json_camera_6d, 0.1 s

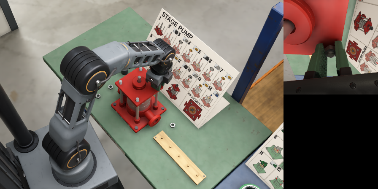R 60 -40 1277, -3 52 85, 58 -68 44, 18. Base. Camera 1254, 2 -53 -85
{"arm": {"position": [0.060, -0.040, 1.277], "rotation": [-0.812, -0.508, 0.288, 0.583, -0.683, 0.439], "gripper": 0.018}, "base": [0.000, 0.000, 0.000]}

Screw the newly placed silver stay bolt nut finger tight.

{"arm": {"position": [0.062, -0.040, 1.277], "rotation": [-0.516, -0.736, 0.438, 0.856, -0.434, 0.279], "gripper": 0.000}, "base": [0.000, 0.000, -0.001]}
